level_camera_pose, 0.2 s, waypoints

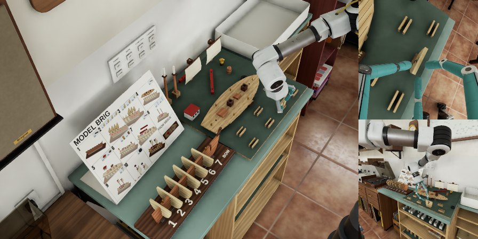R 349 1214 1098, 30 87 38, 79 0 -61, 29, tips 0 -21 199, 18 11 200, -18 10 199. Base. Camera 2112, -4 76 64, 100 6 0
R587803525530587538579500439029t500500500i500500500m500500500 B500500500

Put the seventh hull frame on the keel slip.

R587807525530587538579500439029
